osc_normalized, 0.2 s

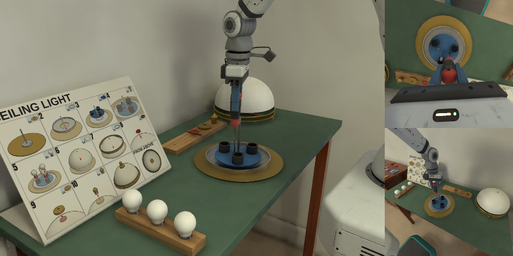R 522 -66 190, 0 0 -100, -40 92 0, 31. Base. Camera -10 744 497, 61 -70 -37, -76 -65 -1

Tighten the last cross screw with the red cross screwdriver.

[-0.004, 0.005, 0.000, 0.004, -0.008, -0.629, 0.61, 0.000, 0.000, 0.000]
